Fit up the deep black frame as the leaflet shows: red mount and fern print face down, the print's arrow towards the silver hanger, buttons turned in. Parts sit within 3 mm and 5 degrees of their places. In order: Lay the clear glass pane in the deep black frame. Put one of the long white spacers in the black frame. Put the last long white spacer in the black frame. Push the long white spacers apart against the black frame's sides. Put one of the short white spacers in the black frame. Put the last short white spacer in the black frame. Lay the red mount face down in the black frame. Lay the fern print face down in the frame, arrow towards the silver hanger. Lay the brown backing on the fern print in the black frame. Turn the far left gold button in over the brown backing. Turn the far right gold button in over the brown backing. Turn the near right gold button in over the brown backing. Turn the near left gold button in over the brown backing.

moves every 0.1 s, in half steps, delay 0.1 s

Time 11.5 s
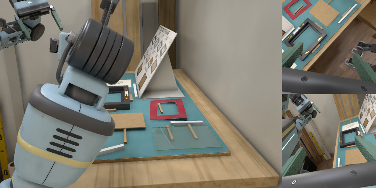C520 R470524383469515594594519528110e445578315 L414524474547581465421521443110e367525553

hold
B505502497
B517506490
B532510483
B542513478
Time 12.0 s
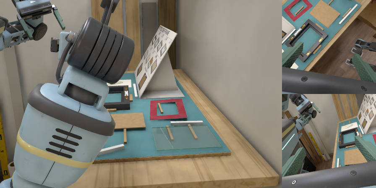C520 R472523383471515595595518526110e446578316 L417523475547581464420522444110e371525554

B542514478
B532511483
B516505491
hold
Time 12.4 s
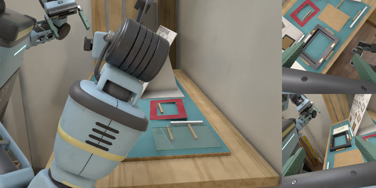C520 R486524388477515596596519520110e454578321 L437524483544581461417521449110e394525563

hold
hold
hold
hold
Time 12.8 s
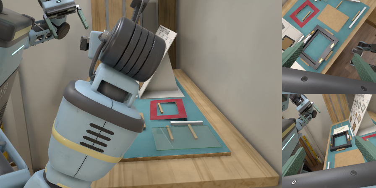C520 R484524386477515596596519520110e454578321 L435524482545581461417521449110e395525564

hold
hold
R519494512499508490500 L512486519499500499500
R541490525497520481486 L526476544497498497500
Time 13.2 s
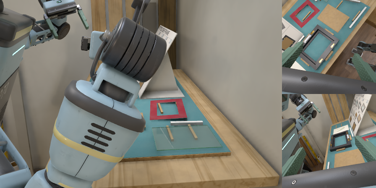C520 R485524387477515596596518520110e455578321 L436523482545581461417522449110e395525564

R549492531493532468500 L540474569495494497500
R551500530488540460476 L548480583490490498500
R551506527480542456500 L555490591489486499500
R551512524475544458490 L562502593490482501500
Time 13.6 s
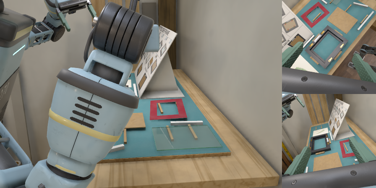C520 R496523393506524597600494495086e457576321 L445518497548578459420520443110e388528566

R550516520470542460500e506480486 L570518587493478507500
R547522520465542464490 L576532579494478511500
R546526518461540468500 L577542565496478514500
R544530517456540472491 L571544552499480514500
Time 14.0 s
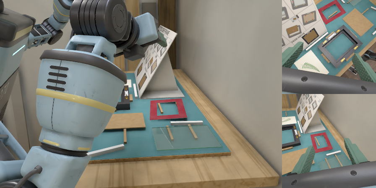C520 R506527398543539581588462471066e459570318 L460523515549578462428511431110e384532566

R542534514452538479500 L555538537502484511500
R538540512447538486489 L540526526501490507500
R536548510445536493500 L520512514
R533554510445534501484 L507504505501498501500
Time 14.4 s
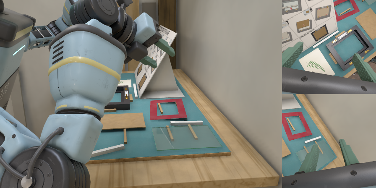C520 R515535401568556548573439468046e466560320 L471529523547582466435506424110e390534565

R529566511445532514500e549450564
R528578510446530521500e542436553
R529594509452528530500e534440547
R529604509460524533500e527452548
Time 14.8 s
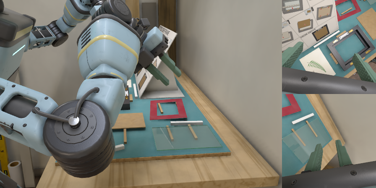C520 R522550403567574506573436476030e476549333 L471529523547582467435506424110e391534565

R531604507474518528500e517466531
R531596505488510519500e508476515
R524574503495504510500e501494504
R518548502
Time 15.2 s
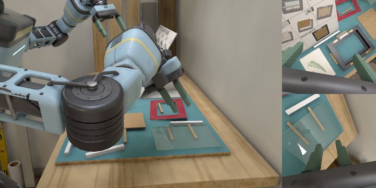C520 R528571404552584485581446477030e481541340 L471529523547582467435506424110e391534565

R508526503
hold
R500500500
hold
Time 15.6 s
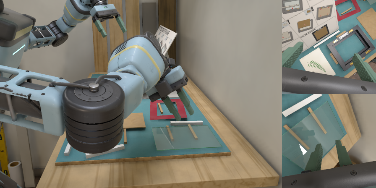C520 R530575404551585485581447477030e480542340 L471530523547582467435506424110e391534565

hold
hold
R509522498501500501500
R519544497
R520552495500502500500
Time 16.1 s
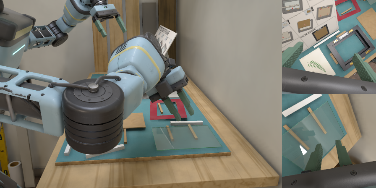C520 R531577404551585485582447477030e480543340 L471529523547582467435506424110e391534565

R517544498
R510536499
R507528499
R503516500
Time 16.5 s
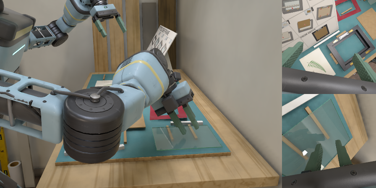C520 R534587403551585485581447476030e479547340 L471530523547582467435506424110e391534565

R503506500
R517504501
R532504503
R541504504
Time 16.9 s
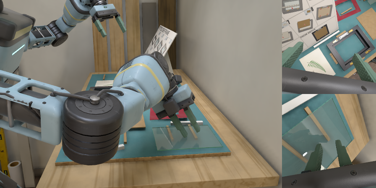C520 R536588403551585485581447476030e479548341 L471529523547582467435506424110e391534565

R541504504
R540504502
R534504502
R521506500
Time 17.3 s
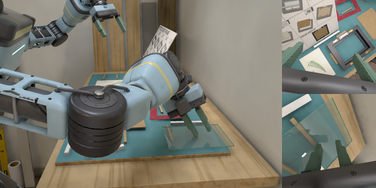C520 R544588404551585485582447476030e481547345 L471530523547582467435506424110e391534565

R508502500
R497486500
R487470498500500497500
R465468494499500493500
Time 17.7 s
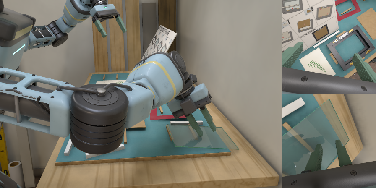C520 R546588404551585485582447476030e481546346 L471530523547582467435506424110e391534565

R441480488498500489500
R423486486497500484500
R414488485494500481500
R416490484492500483500e493486468
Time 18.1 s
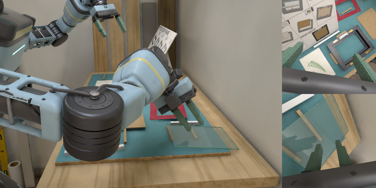C520 R535582402558580484577440477030e479546339 L471529523547582467435506424110e391534565

R426490486495502486500e498468477
R442492490498502489500e502464487
R461496492498502491500e503470495
R479498495497500497500e501482499
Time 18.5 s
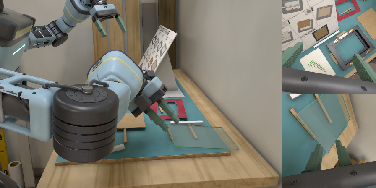C520 R519580400567572481569431479030e478541333 L471529523547582467435506424110e391534565

L500500500
hold
hold
R509516498e501494499
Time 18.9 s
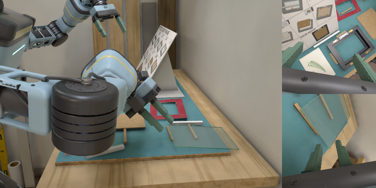C520 R517580399568571480568429480030e479539333 L471530523547582467435506424110e391534565

R517530495e501488499 Le496496501
R519532494e500496500
R513524496
R506524497
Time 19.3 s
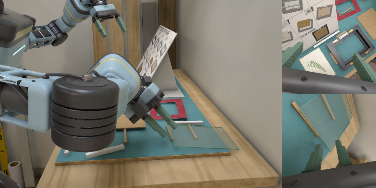C520 R519584398568571480568429480030e479538333 L471530523547582467435506424110e391533565

R507520499
R508514500
R513504502
R515498502
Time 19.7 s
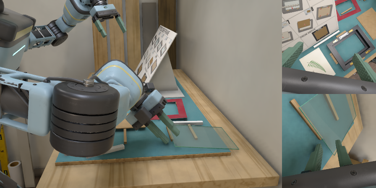C520 R521589398568571480568430480030e479540333 L471530523547582467435506424110e391534565

R514498501
R510498502500500497500
R508494500497500494500
R508490500495500491500
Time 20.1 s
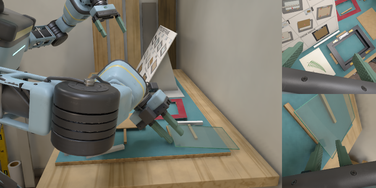C520 R524588398568571480568429480030e479540333 L471530523547582467435506424110e391534565

R507486502492500488500
R507482502488500487500
R507478502485498489500e509474522
R511472501485498492500e510456523
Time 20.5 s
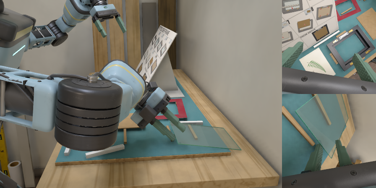C520 R525585399573564476562423484030e480539336 L471530523547582467435506424110e391534565

R513464502486496496500e509448522
R515458502486496499500e506448516
R521452503490494501494e501452507
R527452503493490504500
